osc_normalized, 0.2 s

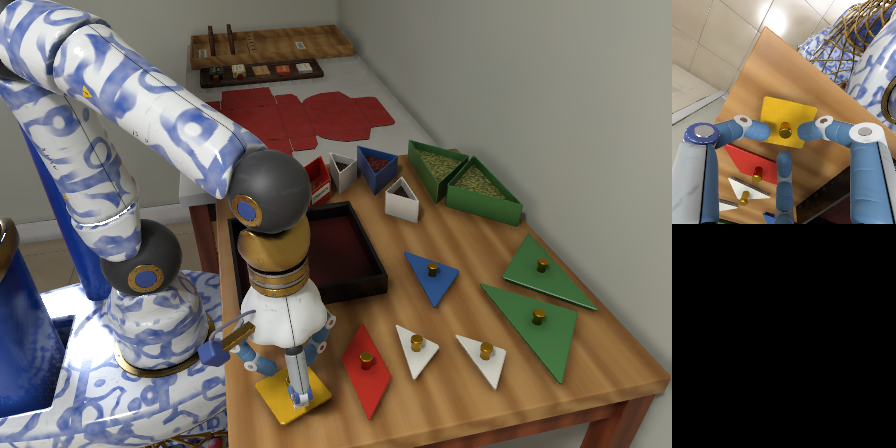R 239 -244 897, 1 1 -100, -8 100 1, 34, tips 0 -25 133, 21 12 133, -21 13 133. Base. Camera 208 -649 1384, 18 81 -56, 97 -23 -2

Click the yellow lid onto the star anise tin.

[-0.002, -0.005, 0.001, 0.000, 0.000, 0.000, 0.54, 0.000, 0.012, 0.000, -0.006, -0.002, 0.000, 0.006, -0.006, 0.000, 0.000, 0.000, 0.000]
